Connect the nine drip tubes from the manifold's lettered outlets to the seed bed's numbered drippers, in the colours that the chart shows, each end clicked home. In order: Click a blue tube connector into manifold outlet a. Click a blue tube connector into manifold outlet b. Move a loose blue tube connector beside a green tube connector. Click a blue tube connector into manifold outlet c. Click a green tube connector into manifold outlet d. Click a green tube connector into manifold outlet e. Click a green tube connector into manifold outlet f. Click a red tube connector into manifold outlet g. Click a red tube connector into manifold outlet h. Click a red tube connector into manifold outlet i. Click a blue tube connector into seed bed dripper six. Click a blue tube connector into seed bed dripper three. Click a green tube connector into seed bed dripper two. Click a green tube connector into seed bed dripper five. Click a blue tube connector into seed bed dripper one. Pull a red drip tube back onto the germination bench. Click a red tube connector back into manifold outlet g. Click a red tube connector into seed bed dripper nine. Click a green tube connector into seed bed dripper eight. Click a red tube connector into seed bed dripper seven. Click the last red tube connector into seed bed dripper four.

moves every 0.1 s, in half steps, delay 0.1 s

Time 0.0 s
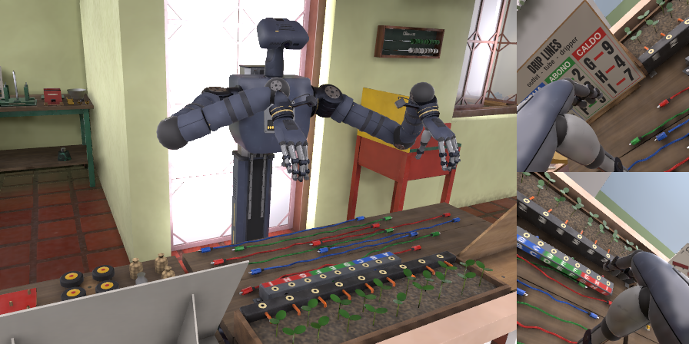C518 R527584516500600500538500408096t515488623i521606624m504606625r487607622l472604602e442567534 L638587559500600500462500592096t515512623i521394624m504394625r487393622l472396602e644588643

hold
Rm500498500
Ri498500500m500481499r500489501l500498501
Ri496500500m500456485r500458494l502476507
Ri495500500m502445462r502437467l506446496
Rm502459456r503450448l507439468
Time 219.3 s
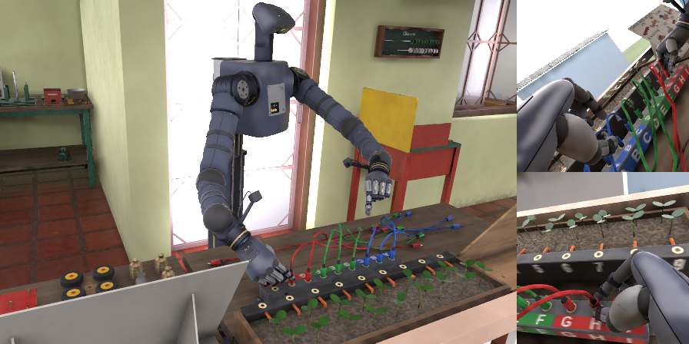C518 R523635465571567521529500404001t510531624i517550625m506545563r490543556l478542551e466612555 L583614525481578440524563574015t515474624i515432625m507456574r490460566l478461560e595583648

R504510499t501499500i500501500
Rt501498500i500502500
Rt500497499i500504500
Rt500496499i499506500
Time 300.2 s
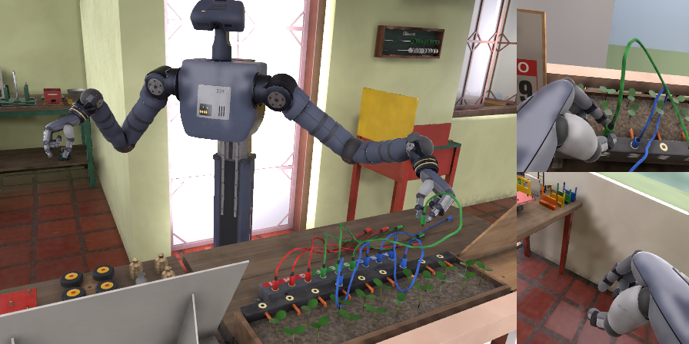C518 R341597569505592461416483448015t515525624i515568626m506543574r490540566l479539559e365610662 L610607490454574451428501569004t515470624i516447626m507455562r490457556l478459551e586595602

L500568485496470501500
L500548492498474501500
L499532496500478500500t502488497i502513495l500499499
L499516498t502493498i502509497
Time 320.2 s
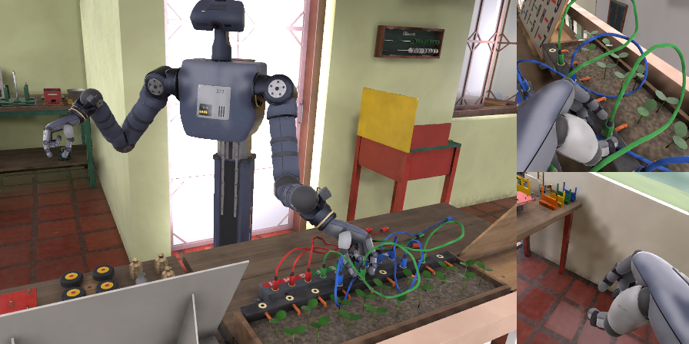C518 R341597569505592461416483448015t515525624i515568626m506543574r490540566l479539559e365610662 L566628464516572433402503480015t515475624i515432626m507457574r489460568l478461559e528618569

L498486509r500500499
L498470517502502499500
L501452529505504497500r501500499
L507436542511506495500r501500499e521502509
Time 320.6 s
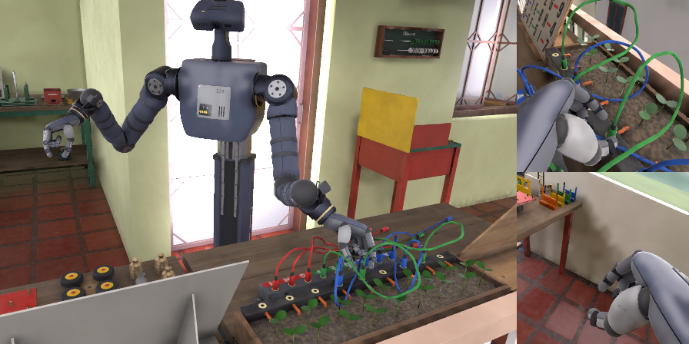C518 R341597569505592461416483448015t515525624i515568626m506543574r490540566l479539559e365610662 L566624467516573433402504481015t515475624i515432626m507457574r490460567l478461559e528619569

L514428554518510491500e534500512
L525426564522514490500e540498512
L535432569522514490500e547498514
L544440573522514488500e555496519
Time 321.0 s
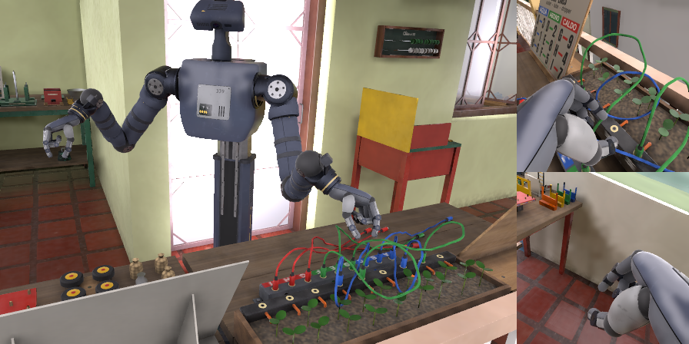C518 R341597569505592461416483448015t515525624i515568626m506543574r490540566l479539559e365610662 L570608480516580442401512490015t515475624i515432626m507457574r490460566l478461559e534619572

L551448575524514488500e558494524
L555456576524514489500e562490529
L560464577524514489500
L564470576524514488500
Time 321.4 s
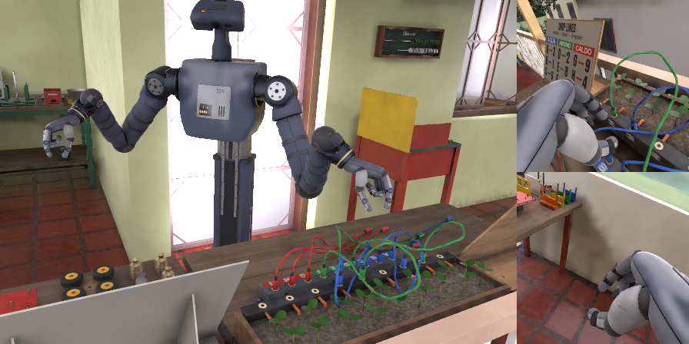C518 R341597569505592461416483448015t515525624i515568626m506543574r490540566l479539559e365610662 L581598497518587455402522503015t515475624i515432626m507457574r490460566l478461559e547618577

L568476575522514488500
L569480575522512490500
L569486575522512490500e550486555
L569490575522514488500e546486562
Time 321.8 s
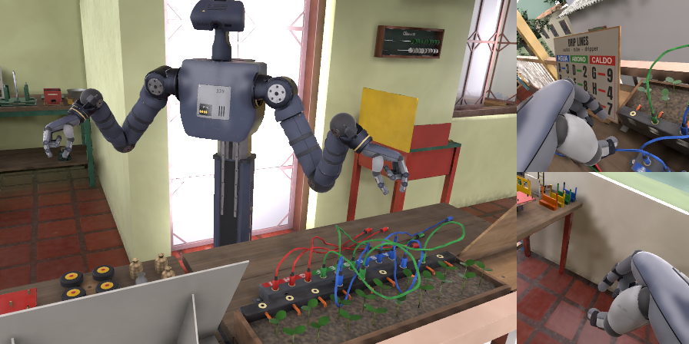C518 R341597569505592461416483448015t515525624i515568626m506543574r490540566l479539559e365610662 L596593514521592468406528518015t515475624i515432626m507457574r490460566l478461559e558616587

L571494574524514488500e536488565
L573498574524514488500e527490563
L575504571522512488500e521490565
L575508571522512488500
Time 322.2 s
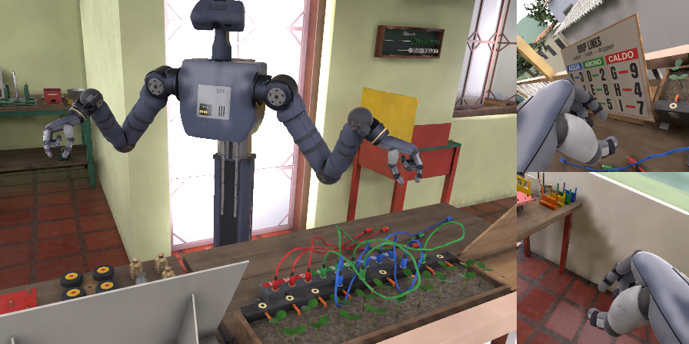C518 R341597569505592461416483448015t515525624i515568626m506543574r490540566l479539559e365610662 L613592531527595482411532534015t515475624i515432626m507457574r490460566l478461559e567613601

L574512569522514488500
L572516570522514490500
L572520570522512488500
L574522569522512488500
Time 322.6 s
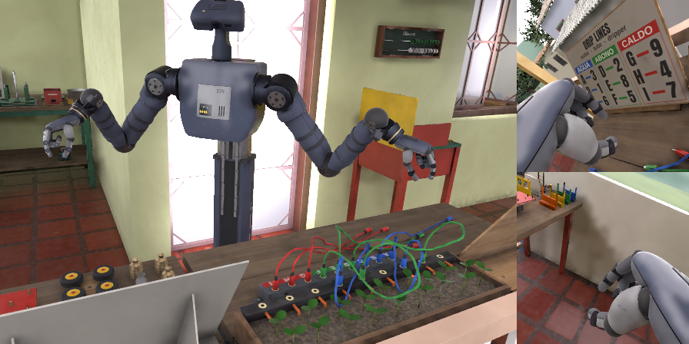C518 R341597569505592461416483448015t515525624i515568626m506543574r490540566l479539559e365610662 L629595547533594495418532548015t515475624i515432626m507457574r490460566l478461559e569611615

L574526567522514488500e505480565
L573532565522514488500
L573536564522514488500
L570540562522514488500
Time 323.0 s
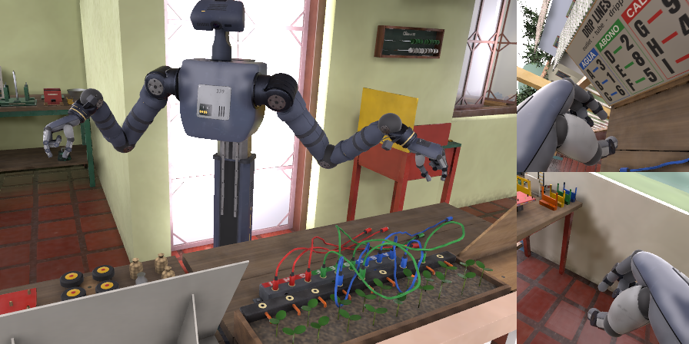C518 R341597570505592461416483448015t515525624i515568626m506543574r490540566l479539559e365610662 L646602562542591506427529561015t515475624i515432626m507457574r490460566l478461559e570607629

L570546560524512488500
L567552559522512488500
L564560555522514488500
L559568553522514488500
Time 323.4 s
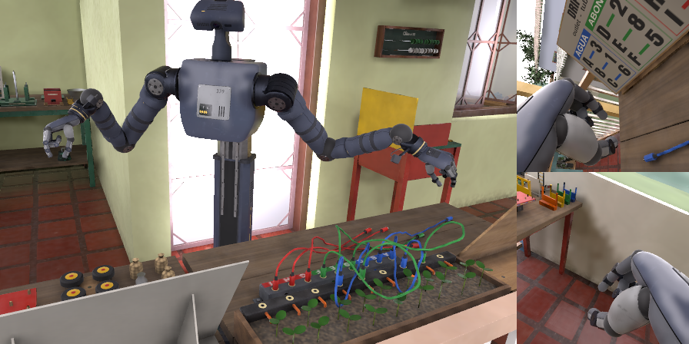C518 R341597569505592461416483448015t515525624i515568626m506543574r490540566l479539559e365610662 L662612576550585517436523573015t515475624i515432626m507457574r490460566l478461559e570603638

L552578546522514488500
L543584538522514488500
L529580523522514488500
L516570512522514488500
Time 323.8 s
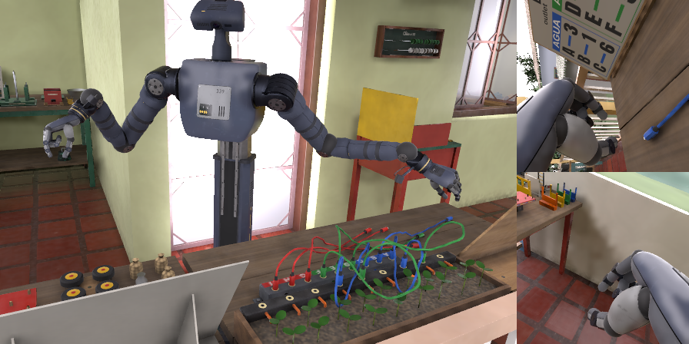C518 R341597570505592461416483448015t515525624i515568626m506543574r490540566l479539559e365610662 L673629586560576525446515583015t515475624i515432626m507457574r490460566l478461559e570600643

L507554504518512489500
L501536502514510492500
L498518501
hold
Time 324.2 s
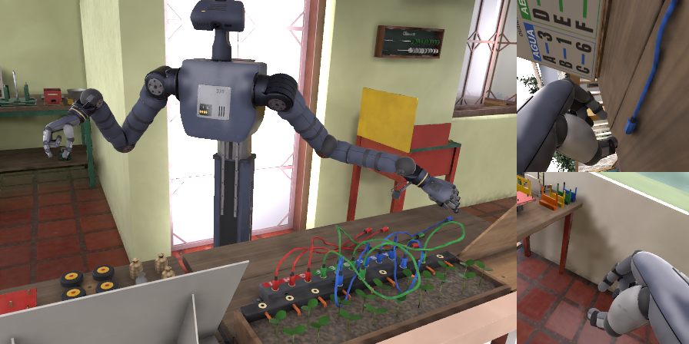C518 R341597569505592461416483448015t515525624i515568626m506543574r490540566l479539559e365610662 L675639587567568529454508588015t515475624i515432626m507457574r490460566l478461559e570601643

hold
hold
L501520498500488500500
L501538498500478500500
L499540498500484500500
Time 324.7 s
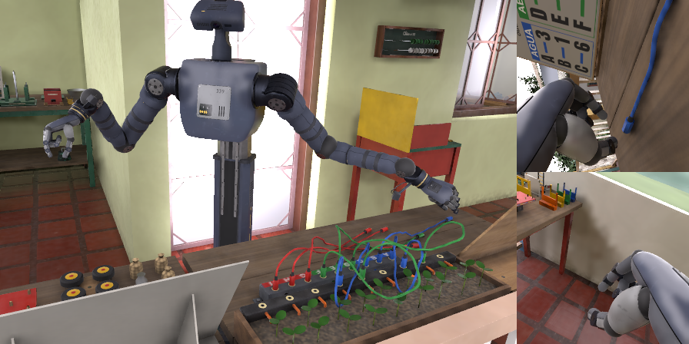C518 R341597570505592461416483448015t515525624i515568626m506543574r490540566l479539559e365610662 L675641587566568531451508587015t515475624i515432626m507457574r490460566l478461559e569603640

L499532498
L498524501
L498518501
L501516502t503500501
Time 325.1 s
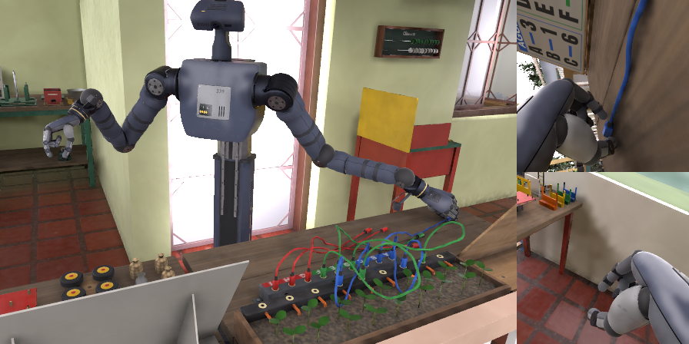C518 R341597569505592461416483448015t515525624i515568626m506543574r490540566l479539559e365610662 L675647587564568536445508583015t512474624i515432626m507457574r490460566l478461559e566608634

Lt505501501
Lt505497501i501506500
Lt505496501
Lt505495501i501506500
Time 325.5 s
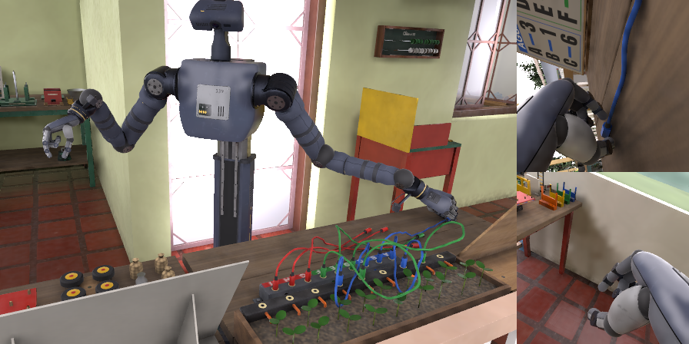C518 R341597570505592461416483448015t515525624i515568626m506543574r490540566l479539559e365610662 L675648586564568536445508583014t510474624i515433626m507457574r490460566l478461559e566608634

Lt505493500i501508499
Lt505492499i501508499
Lt505492499i501508499
Lt504493500i501508500
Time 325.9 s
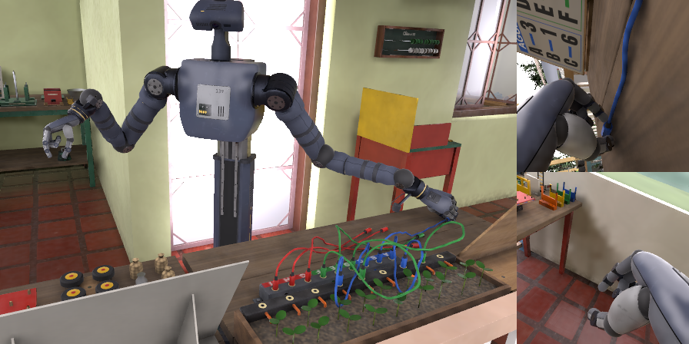C518 R341597570505592461416483448015t515525624i515568626m506543574r490540566l479539559e365610662 L675648587564568536445508583008t511470625i515437626m507457574r490460566l478461559e566608634

Li501508499
Lt503495500i501510499
Lt504496499i502509498
Lt504492497i502514495m500500498r500500498l501500498
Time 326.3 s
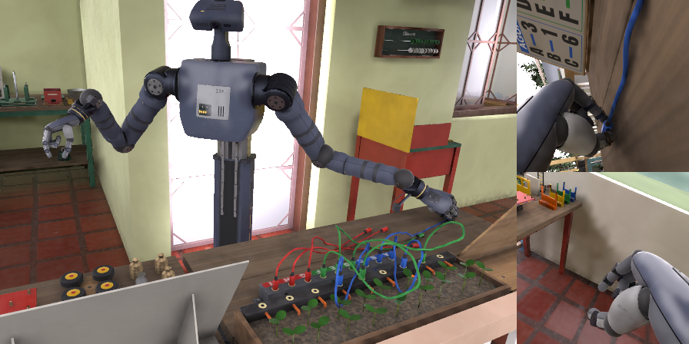C518 R341597570505592461416483448015t515525624i515568626m506543574r490540566l479539559e365610662 L675648586565568535445509583002t512465625i515439627m507457574r490460566l478461559e566608634

Lt504487495i503518493m500500497r500500497
Lt505485495m500500497l501500497
Lt504485496i503519494m500500497r500500497
Lt503486496m500500497r500500497l500500498
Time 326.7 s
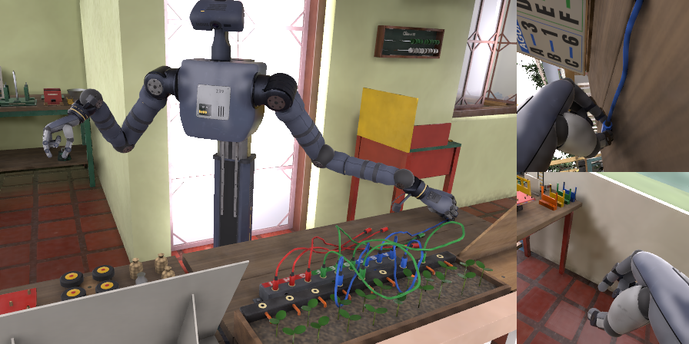C518 R341597569505592461416483448015t515525624i515568626m506543574r490540566l479539559e365610662 L675648586565568535446509583000t512464624i515441627m507457571r491460564l479461557e566608634

Lm500500497l500500498
Li503519493m500500497r499500497l500499498
L502512506t504485495i504521492m500500497l501499498
L502500506498498509500t504483494i504523491m500500497r500500497l500499498
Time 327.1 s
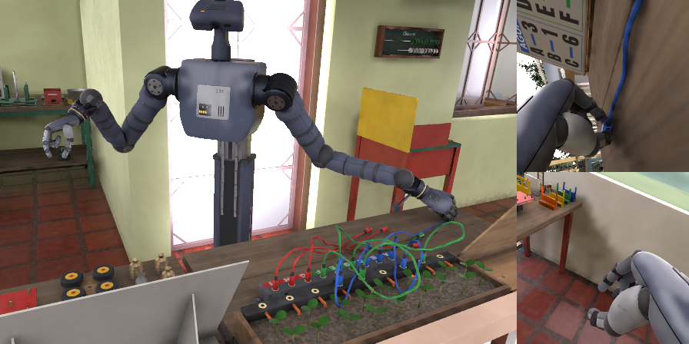C518 R341597570505592461416483448015t515525624i515568626m506543574r490540566l479539559e365610662 L675648586565568535446509583000t512464624i515441627m507456567r490460561l479460555e566608634

L502484506494498516500t504482494m500500497r500499497l500499498
L505456503489500521500m500499498
L505428497485502523500t503484494i503520492m500499498l500499498
L505412486485500523500t503482493i503522491r500499499
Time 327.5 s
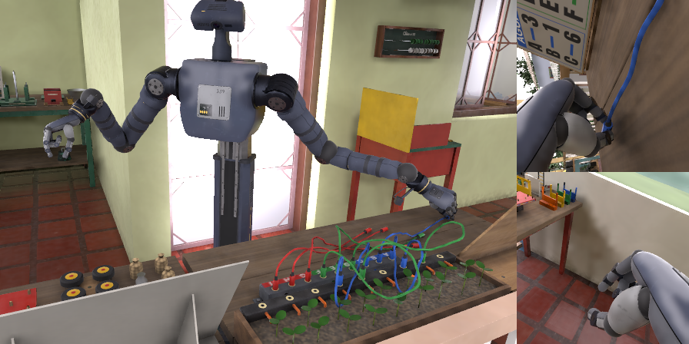C518 R342597569505592461416483448015t515525624i515568626m506543574r490540566l479539559e365610662 L675644587557575532444507582000t513464624i516442627m507456564r490459557l478459552e570603638

L509408479486500524500t503487496i502516494
L513408470484502525500t503487497i502513496r500499499
L515412463484500525500t503489497i502511496r500499499
L515416455484500525500t503488497i502510497
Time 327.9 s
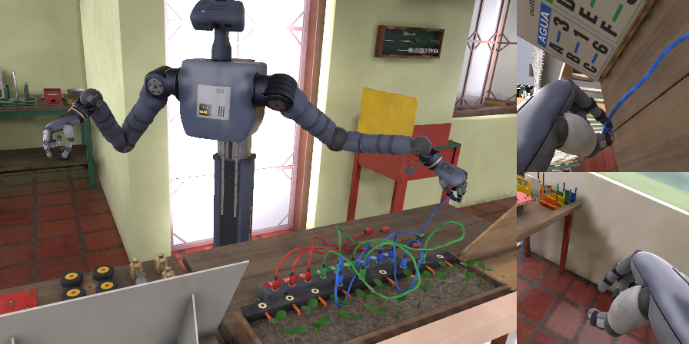C518 R341597569505592461416483448015t515525624i515568626m506543574r490540566l479539559e365610662 L676624582543588522443507582002t512466625i516443626m507455563r490458556l478458551e580591639

L515420448486500524500e547462442
L515428440485500523500m500500501r499499500l500500501e542472425
L511434433483500523500i502513496
L506442428485500523500i501512496
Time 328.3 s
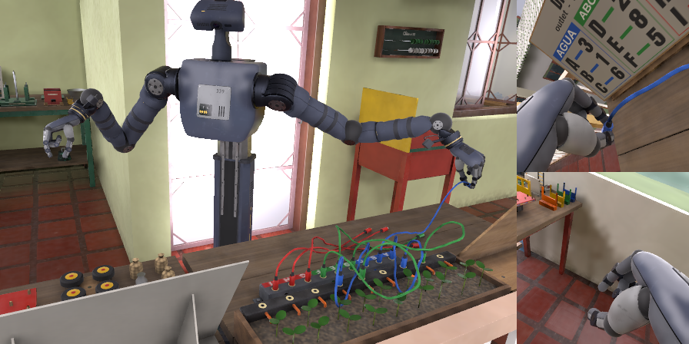C518 R341597570505592461416483448015t515525624i515568626m506543574r490540566l479539559e365610662 L679607570526596511442506581002t513465625i516442627m507455563r490457556l478458551e591582627

L497448424485500523500t503489497
L483456422485500523500
L469466421485500523500
L455476425483500523500
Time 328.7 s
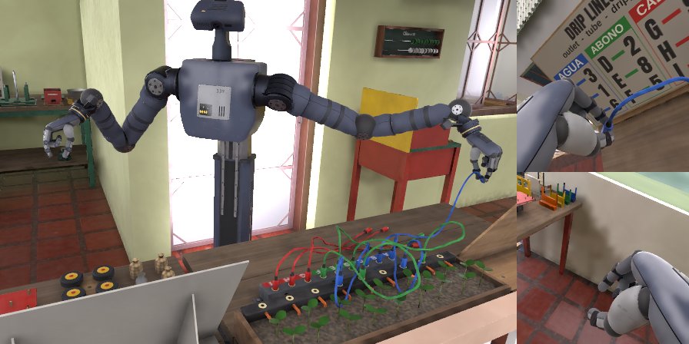C518 R341597570505592461416483448015t515525624i515568626m506543574r490540566l479539559e365610662 L678596553508600499441505581002t513465625i516442627m507455564r489457556l478458551e597573613

L447482431484498525500
L438488438484498525500
L431492442483500523500
L428498447483500523500t501487496i502513496
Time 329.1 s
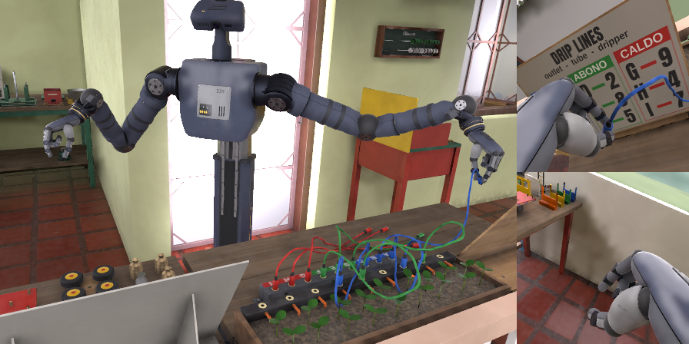C518 R341597569505592461416483448015t515525624i515568626m506543574r490540566l479539559e365610662 L665591537490599487440504580002t513465625i516442627m507455564r489457556l478458551e597573607

L426500447484500525500t502485495i503515495m500500499e489526499
L426504447484498525500t502484494i503517494e488528501
L426506447483498523500t503482494i503519493l501500500
L429512444483498523500t503481493i503521492
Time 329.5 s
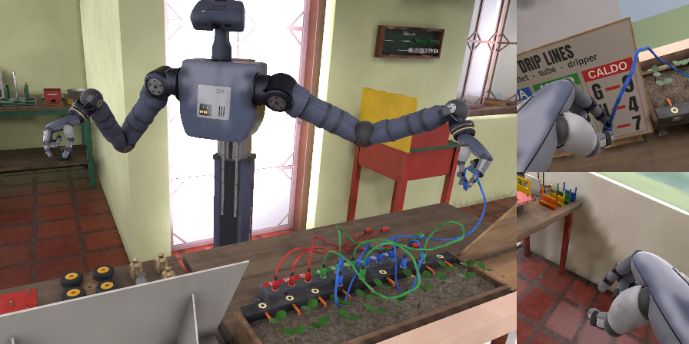C518 R341597569505592461416483448015t515525624i515568626m506543574r490540566l479539559e365610662 L648591525473593476439503579001t513465625i516442627m507455563r489457556l478458551e595579606

L431516442483496523500t503483494i503519493
L437526440483494523500t503482494i504520492
L444536438483492523500t503481494i503521492
L457548439483488521500t503481493
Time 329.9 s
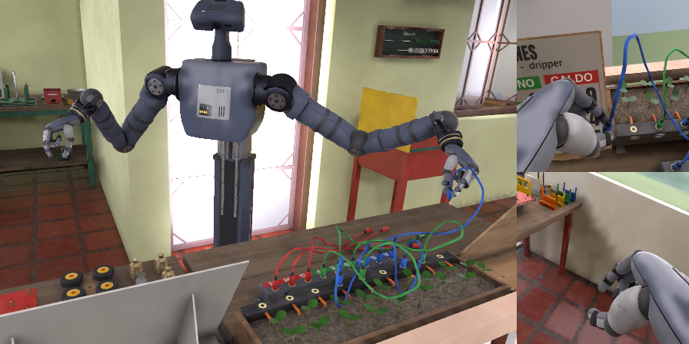C518 R341597569505592461416483448015t515525624i515568626m506543574r490540566l479539559e365610662 L632595511459583464436502577001t513465624i517442627m507455563r489457556l478458551e591588604

L470562440486484516500
L482574449489478513500
L492582461492474508500
L499578473495472503500e469536500
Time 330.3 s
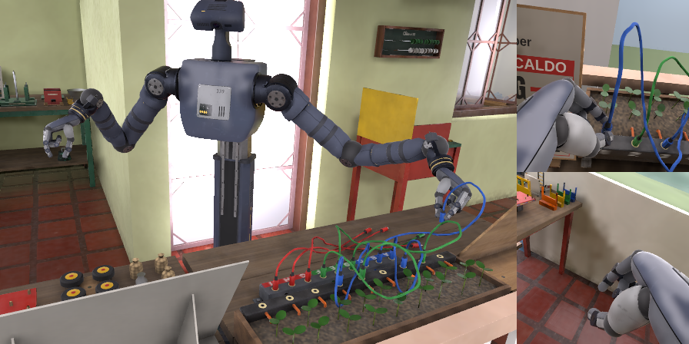C518 R341597569505592461416483448015t515525624i515568626m506543574r490540566l479539559e365610662 L625608498453573450427500568001t511465624i516442627m507455563r489457556l478458551e584597600

L502564483498472501500
L502546491498474501500
L501532496500480500500t505483495i503518494
L499518498500488500500t504489497i502513496l500500499
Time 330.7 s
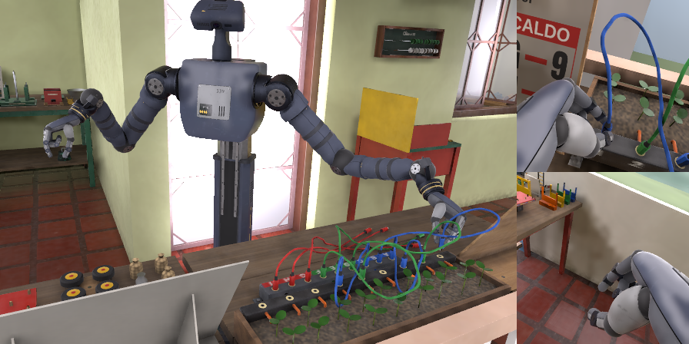C518 R341597569505592461416483448015t515525624i515568626m506543574r490540566l479539559e365610662 L625622493463571439415500552001t511465624i516442627m507455563r489457556l478458551e577604600

Lt504490497i502511496
hold
Lt503488497l500500501
Li501511497m500500501
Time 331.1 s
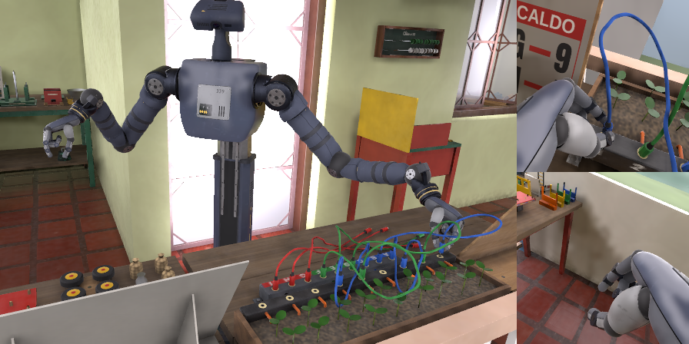C518 R341597569505592461416483448015t515525624i515568626m506543574r490540566l479539559e365610662 L625624492466570438412500547002t513466625i516442626m507455563r489457556l478458550e576606600

hold
hold
Lt501490497
hold
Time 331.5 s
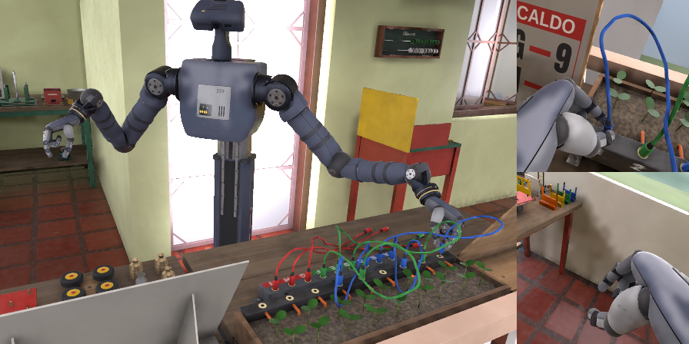C518 R341597569505592461416483448015t515525624i515568626m506543574r490540566l479539559e365610662 L625624493466571438412500547002t514465625i515441627m507455564r489457556l478458551e576606600

hold
hold
hold
hold
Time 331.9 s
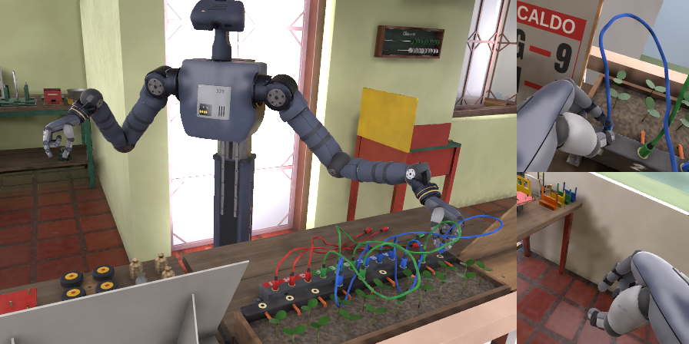C518 R341597569505592461416483448015t515525624i515568626m506543574r490540566l479539559e365610662 L625624493466571438412500547002t514465625i515441627m507455564r489457556l478458551e576606600

hold
L502500499509500496500
L502500499516500492500
L502504499511500493500
L500510500t500489497
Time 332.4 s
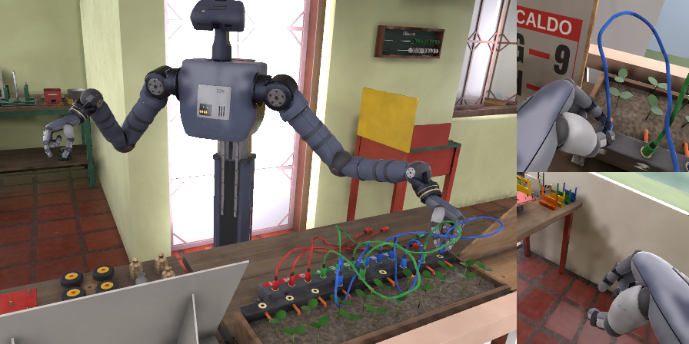C518 R341597569505592461416483448015t515525624i515568626m506543574r490540566l479539559e365610662 L626624493469576443412500547002t514465625i515441627m507455564r489457556l478458551e577604599

L501512502
L501510502499500498500
Lt500489496i503513495
Lt500487496i503515495
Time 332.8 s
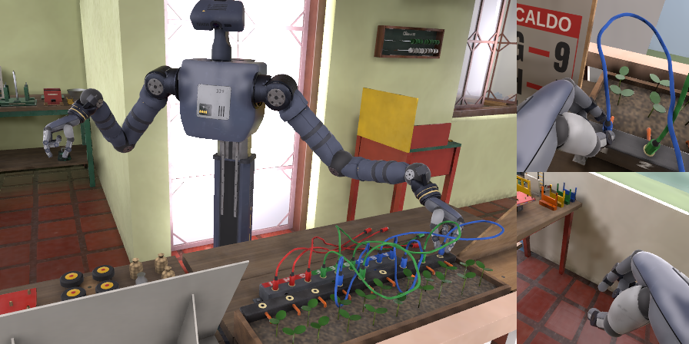C518 R341597570505592461416483448015t515525624i515568626m506543574r490540566l479539559e365610662 L626626493470576443412501547002t514465625i515441627m507455564r489457556l478458551e577605599

Lt500485495i503516494m500500499l501500500
Lt500483494i502517494
Lt500481493i502519493
Lt501480493i503521492
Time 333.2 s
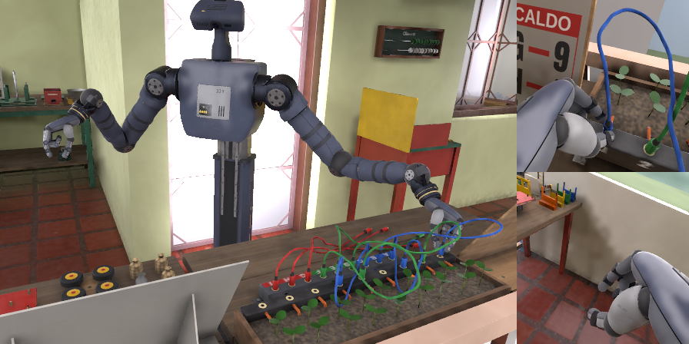C518 R341597570505592461416483448015t515525624i515568626m506543574r490540566l479539559e365610662 L626626493470576443412501547001t513465625i516442627m507455563r489457556l478458551e577605599

Lt501481493
hold
L501502498t503481493i497519492
Lt508482494
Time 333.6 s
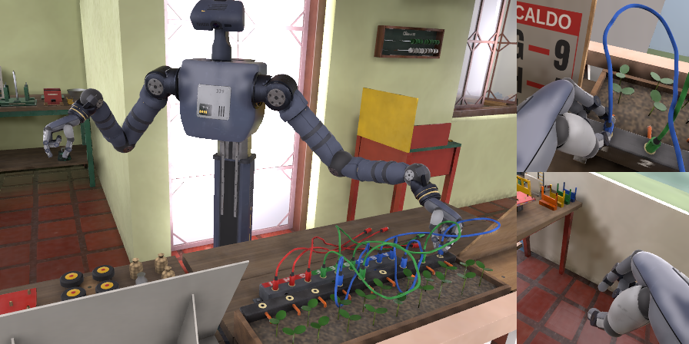C518 R341597570505592461416483448015t515525624i515568626m506543574r490540566l479539559e365610662 L626626493470577443412501548000t508463623i524446626m507455563r489457556l478458551e577605600

Lt510482494
Lt512482494
hold
Lt513481494i499517493
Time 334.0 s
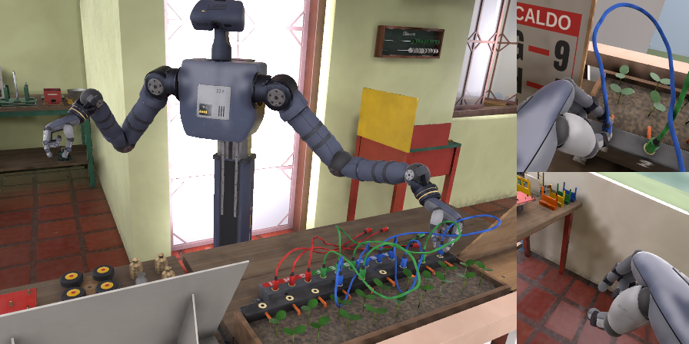C518 R341597570505592461416483448015t515525624i515568626m506543574r490540566l479539559e365610662 L626626493470577443412501547000t508464624i520445626m507455563r489457556l478458551e577605600

hold
hold
hold
Lt506482494i502515495
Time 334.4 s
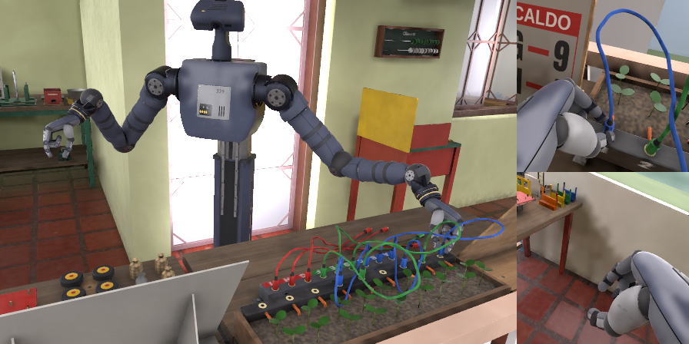C518 R341597569505592461416483448015t515525624i515568626m506543574r490540566l479539559e365610662 L626627493470577443412501547001t515466625i516443626m507455563r489457556l478458551e577605599

Lt504480493i503517494
Lt504478492i503519493
Lt504479492
hold
